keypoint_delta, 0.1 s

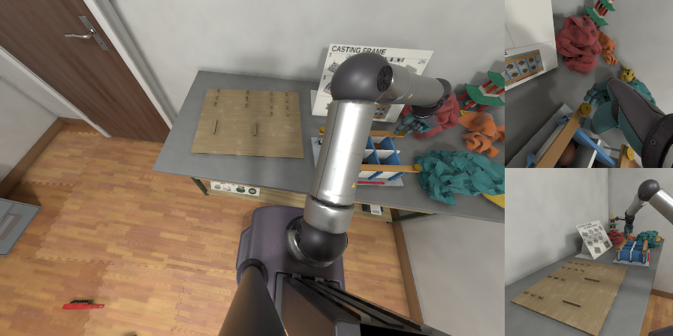R 618 549 445, -3 100 -1, 98 3 20, 34, tips 15 22 124, 24 71 125, 6 71 126, -10 40 63, -22 39 59. Base. Camera 671, 0 90 44, 100 0 0

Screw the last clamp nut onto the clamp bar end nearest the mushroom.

R498496500512502475498500527t500500500i500499500m500500500r500500501l501500500 B500500500
